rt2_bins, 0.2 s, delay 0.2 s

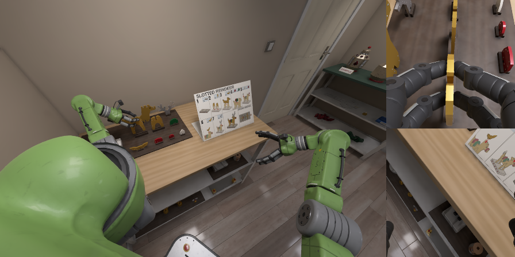R 623 -12 140, -9 78 -62, 89 34 29, 126, tips 18 -74 147, 18 74 147, -18 74 147, -18 -74 147. L 427 663 136, 62 -34 -71, -48 -88 0, 0, tips 18 8 146, 18 -9 146, -18 -8 146, -18 8 146. Base. Head 33 45. Camera 103 47 683, 59 38 -71, 54 -84 0

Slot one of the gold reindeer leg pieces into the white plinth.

0 128 128 128 128 128 128 0 128 128 128 128 128 128 128 128 128 128 128 128 111 133 140 128 128 156 255 128 128 128 128 128 128 128 128 128 128 128 128 128 128 128 128 128
